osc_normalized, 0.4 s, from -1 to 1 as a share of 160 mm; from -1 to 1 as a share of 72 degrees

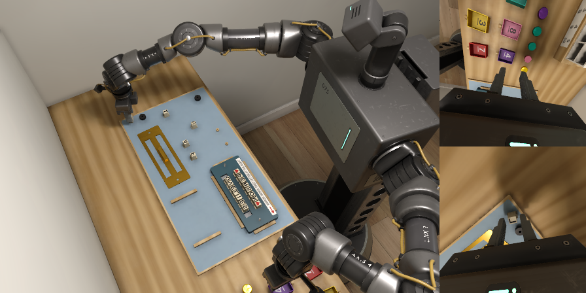R 669 -440 865, 0 0 -100, -29 -96 0, 31. L 420 330 998, 0 0 -100, 99 13 0, 31. Base. Camera 655 539 2061, -18 -51 -84, -94 34 -1

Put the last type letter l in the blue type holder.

[0.001, -0.002, -0.047, 0.000, 0.000, 0.000, 0.44, 0.000, 0.000, 0.000, 0.000, 0.000, 0.000, 0.44, 0.000, 0.000, 0.000]
